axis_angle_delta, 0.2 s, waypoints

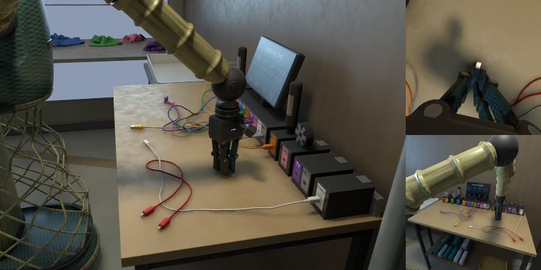R 748 -554 22, -1 0 -100, -88 -48 1, 12. Base. Camera 564 -1401 523, 13 89 -43, 99 -13 2

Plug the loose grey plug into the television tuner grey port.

position: 0.0 0.0 0.0; rotation: -0.19 -0.39 -0.90 0.2; gripper: 0.0
base: 0.0 0.0 0.0
